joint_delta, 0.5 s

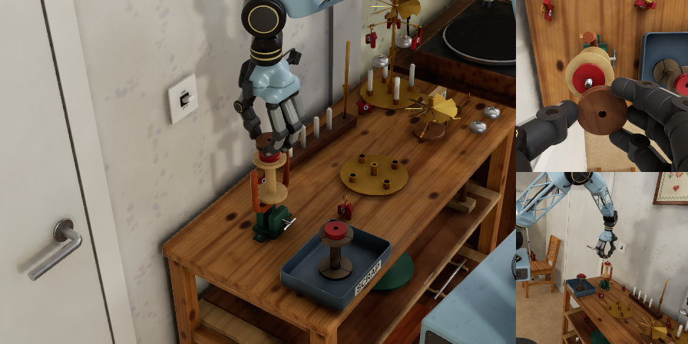R joints 47 43 70 106 -46 64 -143, 681 18 259, 0 0 -100, -100 -4 0, 49, tips 0 -36 175, 30 18 177, 0 36 178, -30 20 178. Torso joints 518. Camera -301 1046 1223, 57 -57 -59, -73 -68 -4

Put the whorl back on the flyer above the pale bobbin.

R495520482476487503482485t500525492i500490496m500483496r500484494
